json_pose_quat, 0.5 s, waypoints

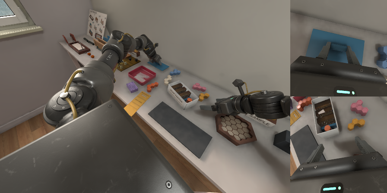R 565 96 100, 19 62 -76, 96 -29 0, 100. L 724 635 29, 62 4 -79, 7 -100 0, 49. Base. Camera 100 61 522, 42 51 -75, 77 -64 0
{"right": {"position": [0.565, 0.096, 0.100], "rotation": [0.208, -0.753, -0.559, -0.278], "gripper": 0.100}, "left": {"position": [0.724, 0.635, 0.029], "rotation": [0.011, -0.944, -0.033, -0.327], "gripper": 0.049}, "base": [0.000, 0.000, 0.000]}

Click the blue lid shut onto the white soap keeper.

{"left": {"position": [0.722, 0.629, 0.049], "rotation": [0.010, -0.945, -0.031, -0.327], "gripper": 0.040}}
